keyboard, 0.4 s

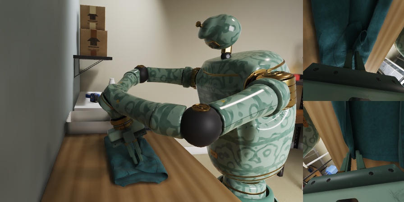R -43 312 965, 49 86 13, -84 51 -21, 15. L -31 302 685, 38 92 9, 90 -39 21, 8. Base. Camera 337, 1 16 99, 100 -5 0

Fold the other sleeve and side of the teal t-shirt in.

R> r5 k3 j12 z23 L> r2 k3 j10 z33
